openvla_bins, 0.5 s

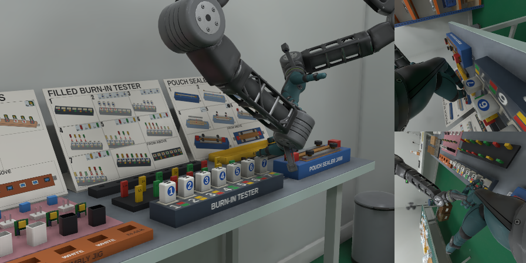R 304 -109 1326, 42 14 -90, -66 73 -19, 96, tips 15 -12 123, 21 106 124, 4 106 125, -13 107 122. L 177 58 1311, -64 28 72, -74 5 -67, 0, tips 15 -36 124, 16 -58 126, 6 -43 74, -10 -40 66. Base. Camera 391, 0 -98 -18

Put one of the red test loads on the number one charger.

128 128 128 128 128 128 255 128 128 128 128 128 128 128 128 128 128 128 128 128 127 128 128 128 128 9 128 133 128 128 125 128 128 128 128 128 128 128 128 128 128
